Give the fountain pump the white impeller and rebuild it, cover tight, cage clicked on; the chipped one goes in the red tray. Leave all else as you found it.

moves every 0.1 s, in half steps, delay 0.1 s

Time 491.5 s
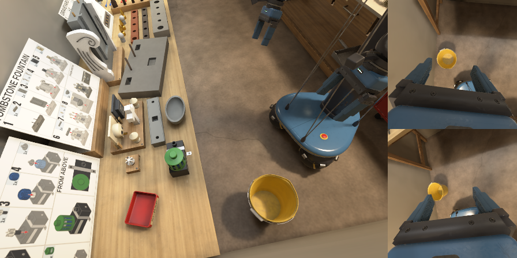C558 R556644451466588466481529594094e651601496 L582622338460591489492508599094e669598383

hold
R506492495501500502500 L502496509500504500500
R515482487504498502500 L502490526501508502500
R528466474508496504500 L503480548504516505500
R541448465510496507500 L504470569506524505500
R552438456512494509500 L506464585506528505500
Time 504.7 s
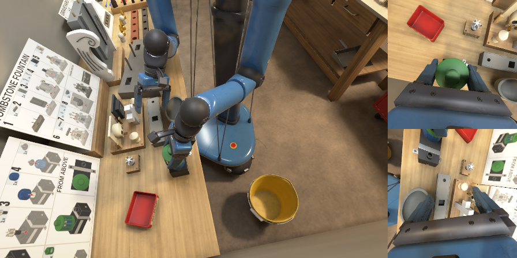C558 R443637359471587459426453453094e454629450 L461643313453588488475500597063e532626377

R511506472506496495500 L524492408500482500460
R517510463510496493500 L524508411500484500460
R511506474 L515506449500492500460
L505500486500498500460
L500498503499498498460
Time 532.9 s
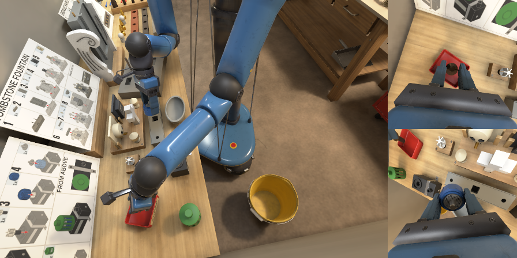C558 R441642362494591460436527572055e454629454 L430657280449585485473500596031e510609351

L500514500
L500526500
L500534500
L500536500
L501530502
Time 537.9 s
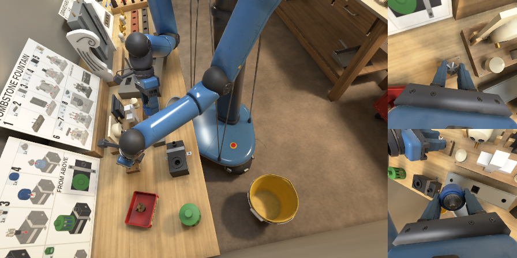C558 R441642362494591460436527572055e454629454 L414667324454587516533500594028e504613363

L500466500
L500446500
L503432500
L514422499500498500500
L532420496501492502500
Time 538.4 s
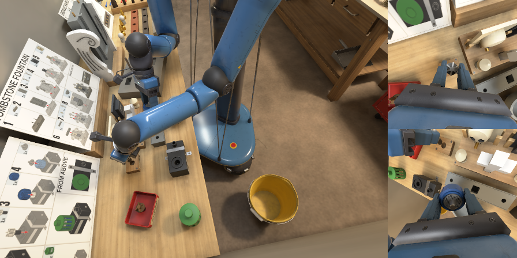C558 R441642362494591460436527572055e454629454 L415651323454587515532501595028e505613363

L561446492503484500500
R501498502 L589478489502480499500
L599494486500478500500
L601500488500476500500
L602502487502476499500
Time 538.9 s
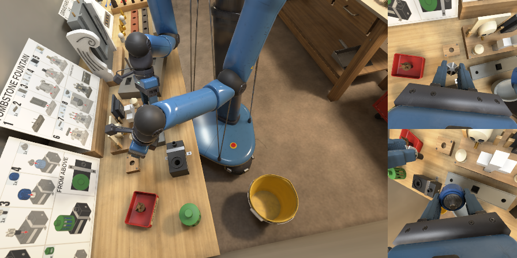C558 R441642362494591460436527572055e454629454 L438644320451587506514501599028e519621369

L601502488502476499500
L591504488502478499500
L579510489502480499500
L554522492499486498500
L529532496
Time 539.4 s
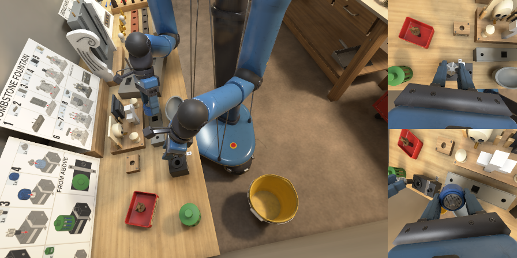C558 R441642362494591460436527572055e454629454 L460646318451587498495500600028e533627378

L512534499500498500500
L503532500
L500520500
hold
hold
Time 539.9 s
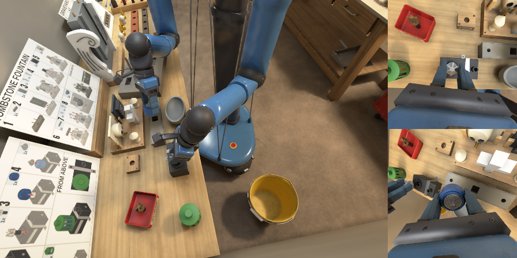C558 R441642362494591460436527572055e454629454 L462652317451587497494500600028e535627380

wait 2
L500502500
L500506500
L501510502
L501510502
L500510500
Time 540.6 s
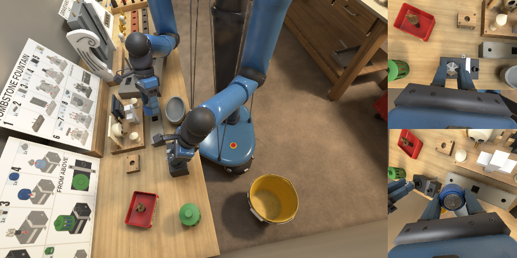C558 R441642362494591460436527572055e454629454 L462654318451587497494500600028e535628381

L500510500
L500510500
L500510500
L501510502
L501510502
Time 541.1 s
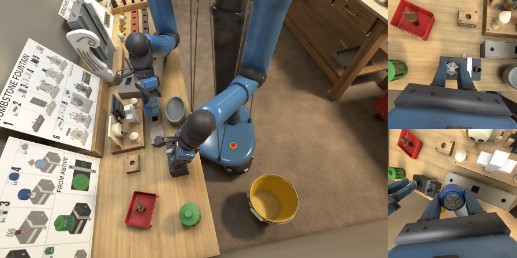C558 R441642362494591460436527572055e454629454 L462657318451587497494500600028e536628382

L500510500
L500510500
L500510500
L500510500
L500508500
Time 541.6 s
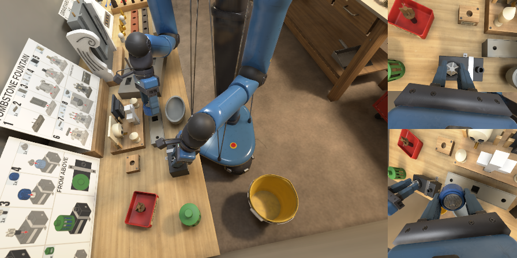C558 R441642362494591460436527572055e454629454 L462661318451587497494500600028e536628382

hold
hold
L500500500500500500519
hold
hold
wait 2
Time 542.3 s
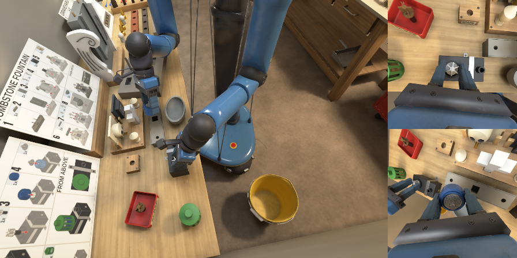C558 R441642362494591460436527572055e454629454 L462661317451587497494500600047e536628382

L500500500
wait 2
L503484500
R500500497 L507468500
R507500485504498499500 L511450494500498500500
R516502471507496500500 L515440484500494500540
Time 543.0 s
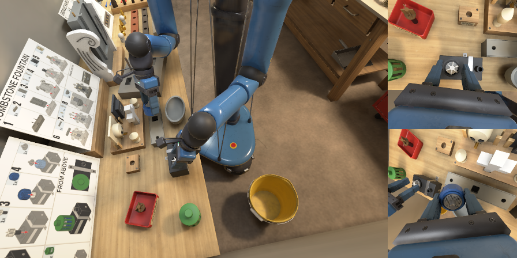C558 R441642362494592460436527572055e454629452 L463656317451587497494500600047e536628381

R525506449510492500500 L526452454500486500540
R533508431514490499500 L534476425502476499540
R540508419517488500500 L538492410502472499540
R543510414519486499500 L537500406499470498500
R544508411519486499500 L536502407499470498500
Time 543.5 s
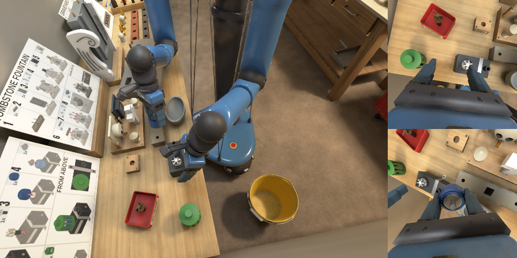C558 R450644344497596472429518568055e454626428 L471648300453587488475499597090e534625372

R544508411519488499500 L537500408499470498500
R543514416519488499500 L537500408499470498500
R539520424519490499500 L536504411500470500500
R531534440522494499500 L532516422500474500500
R521546457520498500500 L525528439499480498500
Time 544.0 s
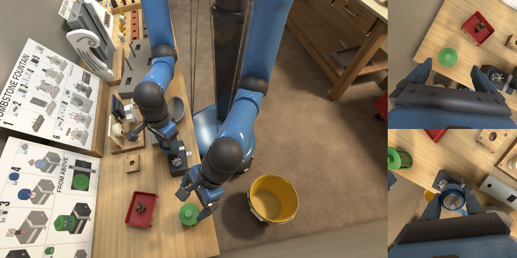C558 R461649322500600492422505563055e457613401 L481649275458588476449499586094e532621360

R510548480513500501500 L514532465499488498500
R502544496 L504530489
R500532503 L501516502
R500520503 L500504503
R498516501
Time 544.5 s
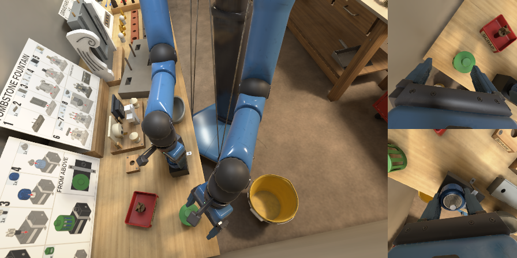C558 R463660318500600500422500563055e458610397 L484656268461588473443500582094e533620358

R500514500
R500508500
hold
hold
R498504501500524500500 L492508509500502500500
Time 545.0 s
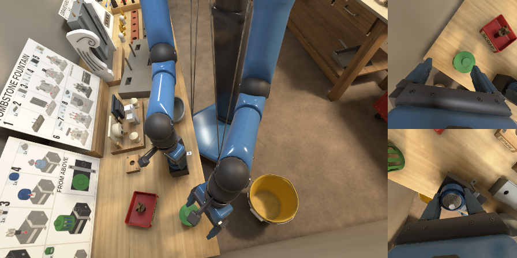C558 R463662318500600500422500563055e458610397 L484656268461588473443500582094e533620358

R500504500500552500500 L482516516500506500500
R498504501500578500500 L473526520500510500500
R498504501500594500500 L467532522500510500500
R498504501500604500500 L467538517498508501500
R498504501500606500500 L475538506
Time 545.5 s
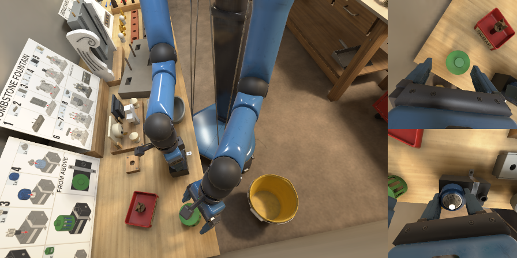C558 R463662317500600500475500597055e458610397 L477662273459588475449500586094e531621361

R498504501500604500500 L479538498500502500500
R498504501500604500500 L481536491
R498504501500606500500 L484532492
R498504501500606500500 L487524492500500500460
R498504501500606500500 L492514496500500500460
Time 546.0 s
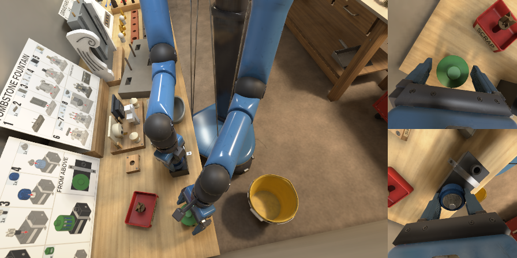C558 R463662317500600500568500573055e458610397 L472673272459588476450500587094e529620359

R498504501500606500500 L497504500500500500460
R500504503500606500500
R500504503500604500500 L500498500500500500460
R500504503500604500500 L500498500500500500460
R500504503500606500500 L500498500500500500490
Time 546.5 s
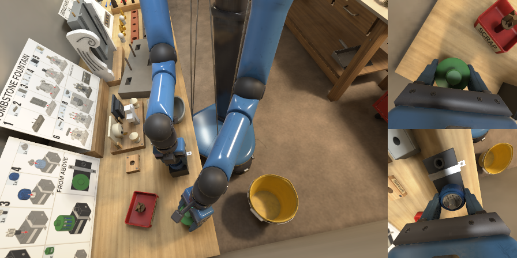C558 R463662317500600500599500484055e458610397 L472674272459588476450500587066e529620359

R500502503500606500500 L500498500500500500490
R500502503500606500500 L500500500500500500490
R500502503500604500500
R501502502500604500500 L500498500
R501502502500604500500
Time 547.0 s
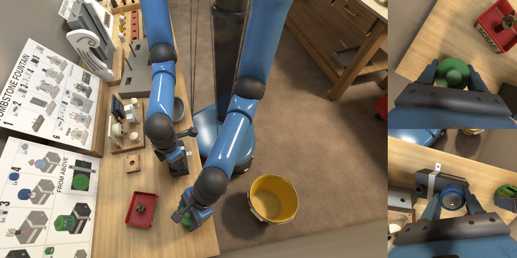C558 R463662317500600500539500408055e458610397 L472674272459588476450500587066e529620358

R501502502500604500500
R501502502500604500500
R501502502500600500500
R500502500500582500500
R500502500500558500500
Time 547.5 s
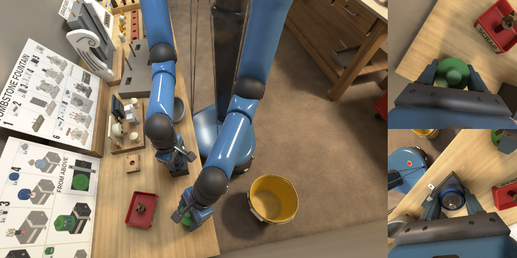C558 R463662318500600500447500415055e458610397 L472674272459588476450500587066e529620358

R500502500500532500500
hold
hold
R500502500500500500513
hold
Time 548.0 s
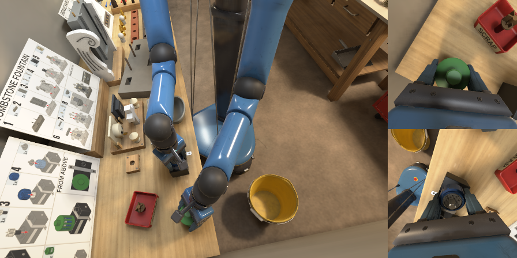C558 R463662318500600500430500428055e458610397 L472673272459588476450500587066e529620358

hold
hold
R500500500500492500500
R500498500500466500500
R500498500500436500500
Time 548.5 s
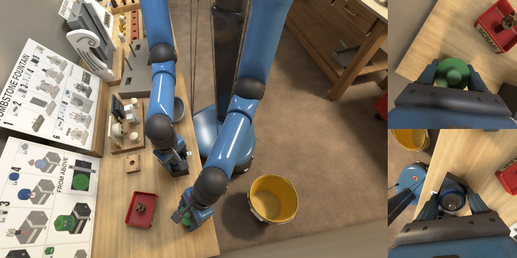C558 R463663317500600500439500421068e458610397 L472674271459588476450500587066e529620358

R501498502500414500500
R501500502500402500500
R500500500500398500500
R500500500500398500500
R500498500500400500500
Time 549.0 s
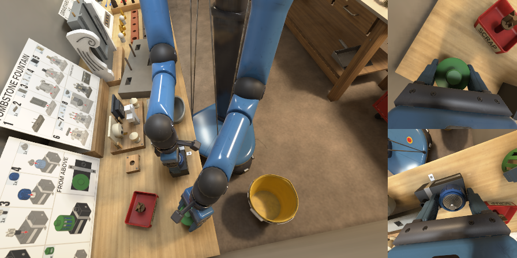C558 R463663318500600500525500403068e458610397 L472674271459588476450500587066e529620358

R500498500500400500500
R500500500500398500500
R500500500500398500500
R500500500500398500500
R500498500500398500500
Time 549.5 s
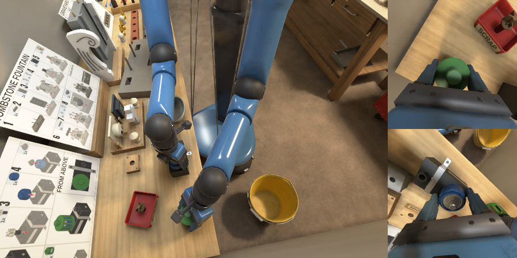C558 R463663317500600500594500466068e458610397 L472674272459588476450500587066e529620358

R500498503500400500500
R500500503500400500500
R500500500500398500500
R500500500500398500500
R500500500501400502500
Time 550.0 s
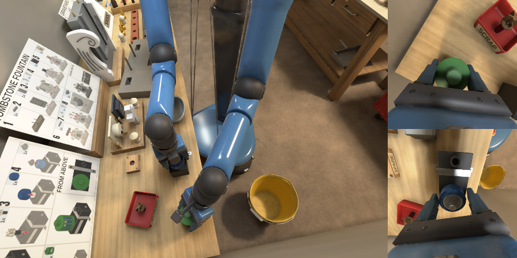C558 R463663318500600500581500558068e458610397 L472673272459588476450500587066e529620358

R500500500501398502500
R500498500500398500500
R501498502500398500500
R501500502500398500500
R500500500500398500500
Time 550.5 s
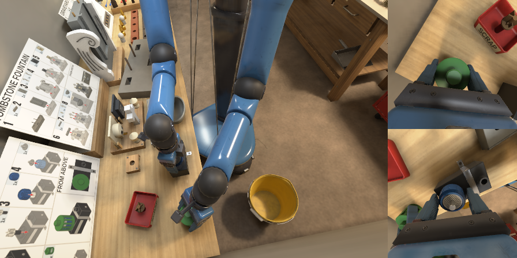C558 R463663318500600500498500600068e458610397 L472674272459588476450500587066e529620358

R500500500500400500500
R500498500500402500500
R500498500500414500500
R500500500500432500500
R500500500500462500500
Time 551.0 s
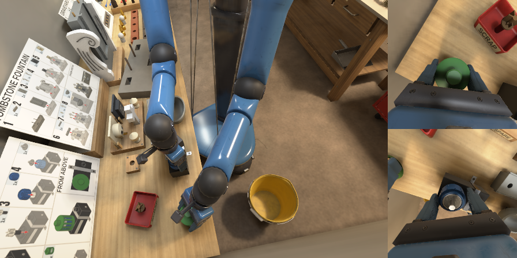C558 R463663317500600500424500565068e458610397 L472674271459588476450500587066e529620358

hold
R501498502500498500500
R501500502500500500460
R500500500500500500460
R500500500500500500460
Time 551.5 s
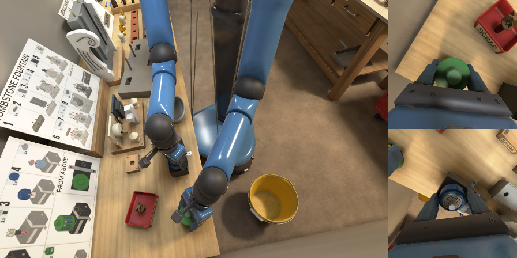C558 R463663318500600500420500560068e458610397 L472674272459588476450500587066e529620358

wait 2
R500498500500500500460
R498498501500500500490
R500498500500500500490
R500498500500500500490
hold
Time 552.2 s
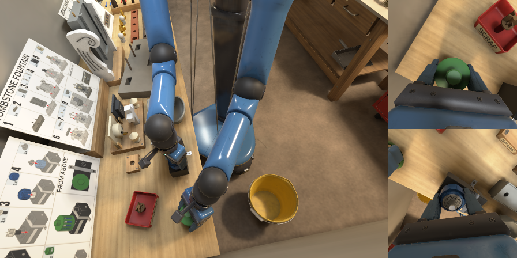C558 R463663317500600500420500560055e458610397 L472674272459588476450500587066e529620358

hold
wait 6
R498498501500526500500
R498498501500552500500
R500498500500576500500
R500498500500592500500
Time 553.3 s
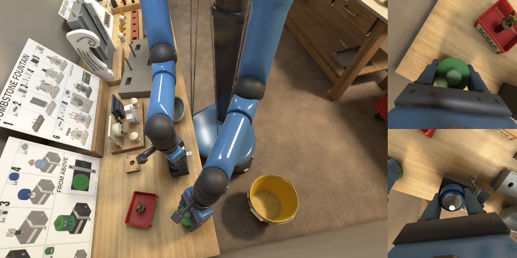C558 R463663317500600500446500584055e458610397 L472674271459588476450500587066e529620358

R500498500498598501500
R498498501498600501500
R498498501500602500500
R498498501500602500500
R498498501498600501500
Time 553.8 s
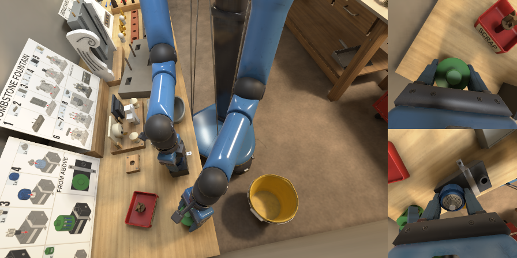C558 R463663317500600500547500588055e458610397 L472674271459588476450500587066e529620358

R498498501498600501500
R498498501498602501500
R498498501498602501500
R498498501498600501500
R498498501498600501500
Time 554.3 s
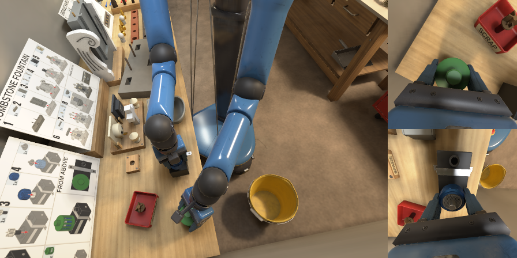C558 R463663317500600500598500522055e458610397 L472674271459588476450500587066e529620358

R498498501498602501500
R498498501498602501500
R498498501500600500500
R498498501501600502500
R498498501501600502500
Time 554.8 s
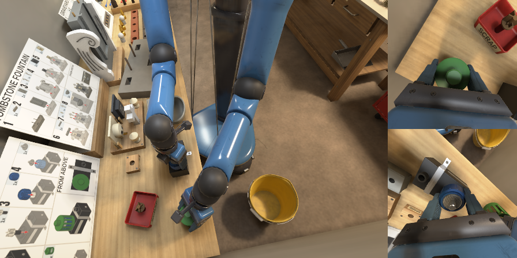C558 R463663317500600500573500432055e458610397 L472674271459588476450500587066e529620358

R498498501500600500500
R498498501500600500500
R498498501501600502500
R498498501500592500500
R498498501500580500500
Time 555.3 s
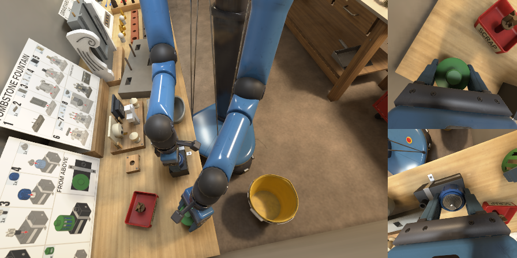C558 R463663317500600500489500401055e458610397 L472674271459588476450500587066e529620358

R498498501500568500500
R500498500500558500500
R500498500500546500500
R500498500500536500500
R498498501500530500500
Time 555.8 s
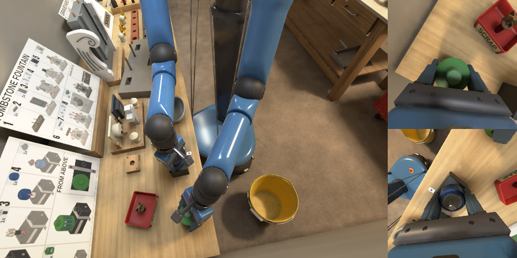C558 R463663318500600500442500419056e458610397 L471674272459588476450500587066e529620358

R500498500500526500500
R500498500500518500500
hold
hold
R500498500500504500520
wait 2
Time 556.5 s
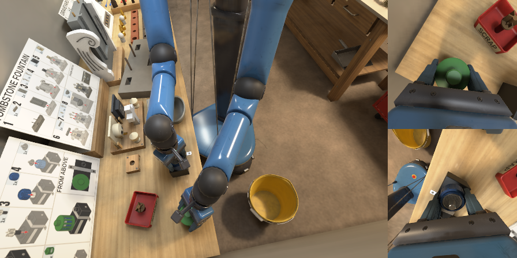C558 R463663318500600500435500424055e458610397 L472674272459588476450500587066e529620358

hold
R501498502500504500500
hold
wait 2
R500500500
R500498500 L500496500
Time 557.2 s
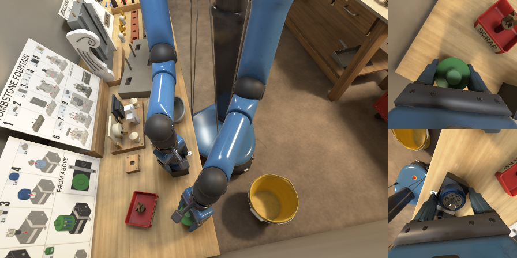C558 R463663318500600500434500425075e458610397 L472674272459588476450500587066e529620358

R500486500 L500484500
R500468500 L500466500
R498446501494500499500 L501444502
R498432507487500499500 L500422503
R489438528482506496500 L499408508500502500500
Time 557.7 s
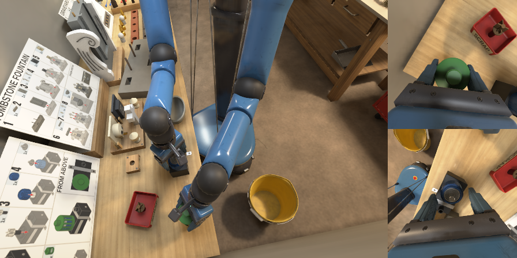C558 R463650318501600493433495426075e458611399 L472659272459588476450500587066e529620358

R478452551478514491500 L494406519500504500500
R468472571479520485500 L488416544500508500500
R462486580483522483500 L481432569500512500500
R462492583483522483500 L477458587502516499500
R463492584483522483500 L475482598503518500500
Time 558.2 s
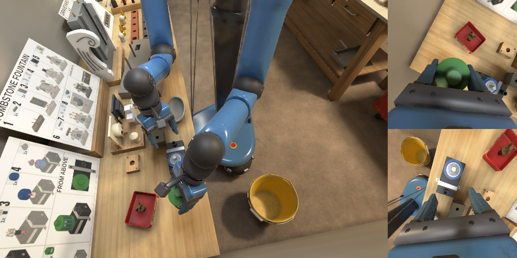C558 R454644336510596475421493439075e452624422 L468642285457588479458501591066e528621363

R464492583483524483500 L475494601501520502500
R465490580484524482500 L475498601500520500500
R466490575485520483500 L474498596502518499500
R470492567486518488500 L475502588503516500500
R477496549490514490500 L483518565501512502500
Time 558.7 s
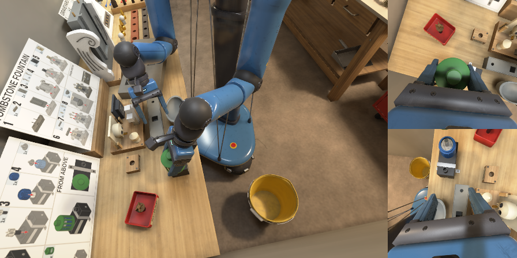C558 R445642357518589458410498457075e453629449 L461641312454588487473500596066e531626376

R484498532494510492500 L493534538500508500500
R493498515 L498540514
L500538503
L499532498
L499524498
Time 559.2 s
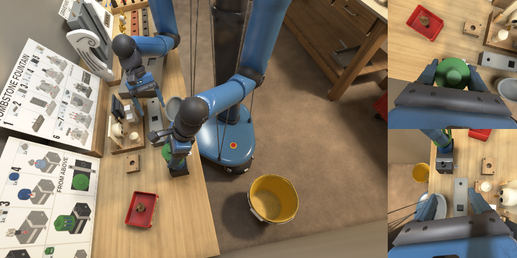C558 R443641361519587454408500461075e455629454 L460651316454588489477500597066e534627381

L501518502
L501516502
L501512502
L500504500
hold
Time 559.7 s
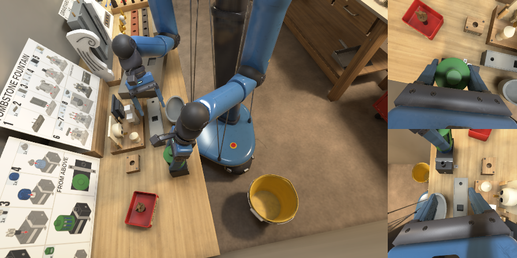C558 R443641362519587455408500461075e455629454 L460654317454588488477500597066e535628382

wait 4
R500502500
hold
hold
hold
L500510500
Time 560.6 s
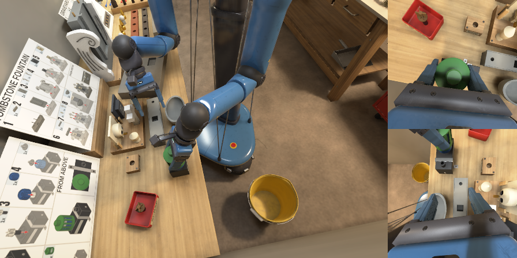C558 R443642361519587455408500461075e455629454 L460654317454588488477500597066e535628382

L500520500
L501524502
L500522500
L500518500
L500516500
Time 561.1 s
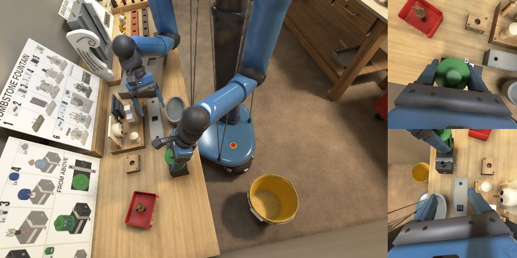C558 R443642362519587455408500461075e455629454 L459659317453588489477500597066e536628383

L501520502
L501526502
R499500498500500500500
hold
L503518500
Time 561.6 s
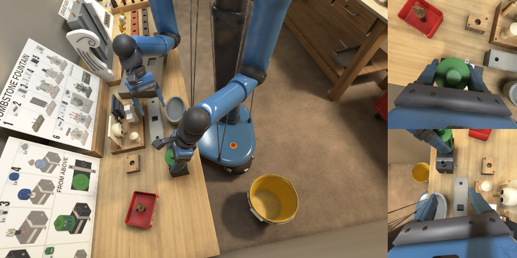C558 R443641362519587454408500461075e455629455 L459659317452587488477501597066e536628383

L503512500
L501506502
L501500502
hold
hold
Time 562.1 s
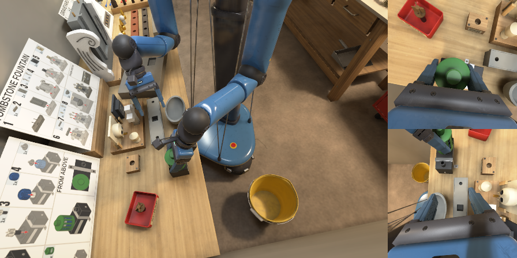C558 R443642362519587454408500461075e455629454 L459659317453587488477501597066e536628384

R500500500
hold
L501498502
hold
L501496502
hold
hold
hold
L501498502500500500500
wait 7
L500498500500500500514
hold
hold
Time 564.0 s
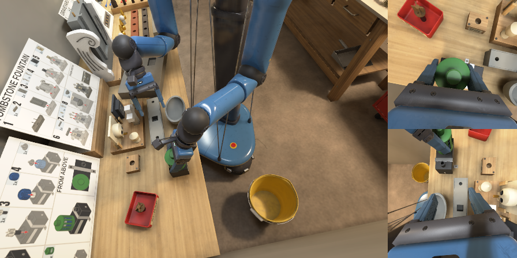C558 R443642362519587454408500461075e455629454 L459659317453588488477500597066e536628383

hold
L501498502500500500514
L507486502
L514470502
L521454505
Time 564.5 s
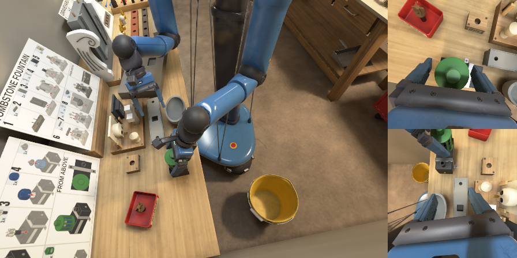C558 R443642362519587454408500461075e455629454 L461656317453588488476501597094e536628384

L530442503
L540432490
L545432477498500501500
L544442465495500504500
L539456462495500504500
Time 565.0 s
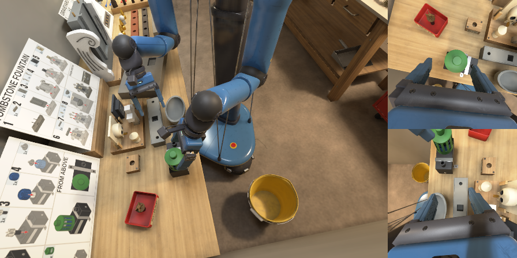C558 R443642362519587454408500461075e455629454 L470640314452587487476502597094e536627380

L529470469
L519480479498500501500
L509490488
hold
hold
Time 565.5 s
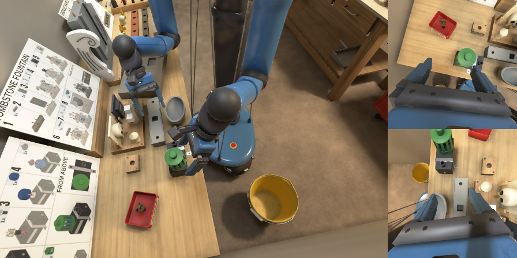C558 R443642362519587454408500461075e455629454 L476634308451586485476503597094e536627376

hold
hold
hold
hold
hold
